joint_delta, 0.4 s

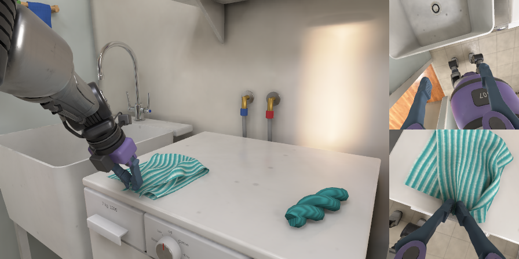R joints 99 76 -120 121 -123 51 50, 467 -363 18, 47 4 -88, 13 -99 2, 2. L joints 116 30 -91 112 -65 93 -97, 375 93 252, 0 0 -100, 0 -100 0, 100. Torso joints 220. Camera 107 -800 273, 78 58 -24, 59 -81 -2

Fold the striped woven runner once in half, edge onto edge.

R509499512506515516505498 L500500500500500500500500
